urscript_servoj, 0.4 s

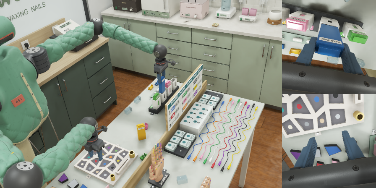R joints 93 31 -116 129 -104 70 23, 513 -21 149, 0 0 -100, 98 -21 0, 50. L joints 89 82 -101 97 88 -78 2, 673 680 204, 0 0 -100, -23 -97 1, 47. Torso joints 828. Base. Camera 1163 -902 1246, -31 76 -57, 94 32 -9
servoj([1.6313, 0.5358, -2.0165, 2.2584, -1.8094, 1.2213, 0.3979]) # right
rq_move(138) # right
servoj([1.5591, 1.4279, -1.7594, 1.6986, 1.5432, -1.3690, 0.0404]) # left
rq_move(145) # left
set_torso([0.828])
set_base([0.000, 0.000, 0.0000])

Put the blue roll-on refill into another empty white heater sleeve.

servoj([1.5289, 1.4208, -1.7659, 1.6908, 1.5353, -1.3337, 0.0417]) # left
rq_move(159) # left
set_base([0.000, 0.000, -0.0001])
